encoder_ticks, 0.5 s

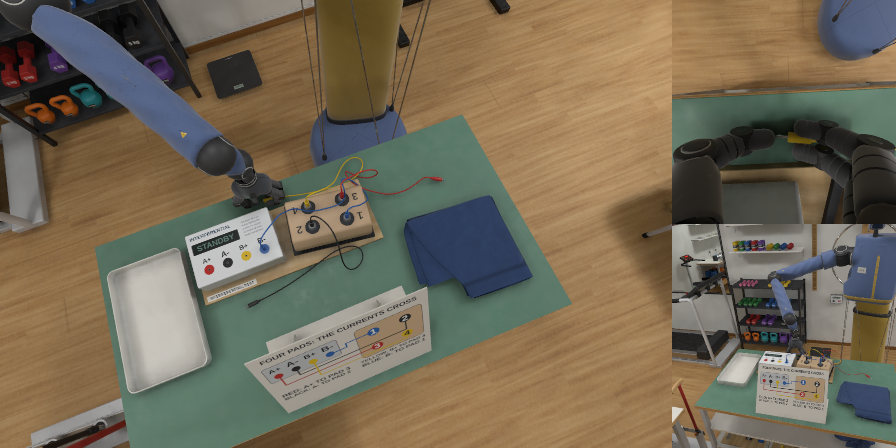R joints 68 58 -103 104 -62 -19 34, 606 -395 3, -1 0 -100, -16 99 0, 20, tips 0 -22 159, 15 21 160, -15 21 160. Torso joints 933. Base. Camera 1032 -166 1047, -30 0 -95, 9 100 -3
2818,2705,877,3234,1348,1833,2431,20,0,-22,159,15,21,160,-15,21,160,933,0,0,2048

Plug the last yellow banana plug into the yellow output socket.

2816,2711,877,3245,1349,1828,2434,21,0,-22,159,15,22,160,-15,21,160,933,0,0,2048
